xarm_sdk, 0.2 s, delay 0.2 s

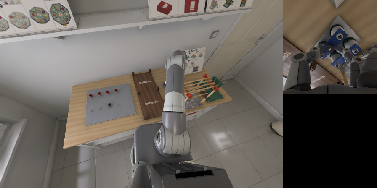R 734 -264 111, 0 0 -100, -54 -84 0, 37, tips 0 -31 176, 30 125 157, 0 29 178, -30 124 157. Base. Head -5 57. Camera 10 151 923, 54 -4 -84, -8 -100 0
arm.set_servo_cartesian([733.8, -263.7, 111.2, -179.7, 0.1, -32.6])
arm.set_gripper_position(206)
arm.move_thumb(0.0, -31.0, 175.8)
arm.move_index(30.3, 124.5, 157.2)
arm.move_middle(0.0, 29.1, 178.2)
arm.move_ring(-30.3, 124.4, 157.0)
base.move(0.0, 0.0, 0.0)
head.move(-4.6, 57.1)

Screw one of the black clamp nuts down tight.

arm.set_servo_cartesian([734.0, -263.0, 111.5, -179.9, 0.1, 16.8])
arm.set_gripper_position(205)
arm.move_thumb(0.0, -31.2, 175.8)
arm.move_index(30.3, 123.9, 157.7)
arm.move_ring(-30.3, 123.9, 157.4)
